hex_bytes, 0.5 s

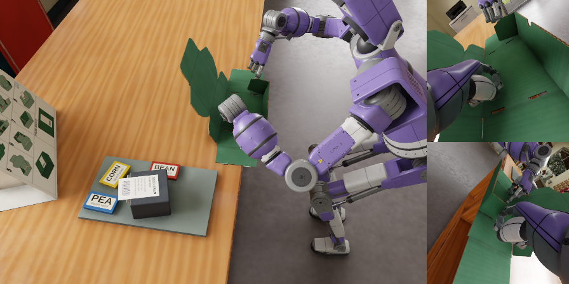R 183 945 1262, -26 96 4, -30 -5 -95, 0, tips 33 78 95, 28 109 122, 5 40 64, -10 37 59. L 85 982 1003, 0 100 6, 3 6 -100, 0, tips 33 -78 95, 29 -110 122, 5 -40 64, -10 -38 59. Base. Camera 1737, 1 73 68, 100 -2 0

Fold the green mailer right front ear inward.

8EBA25842800800800FFF800800800800800800800800800800800800800800800800800800FFF800800800800800800800800800800800800800800800
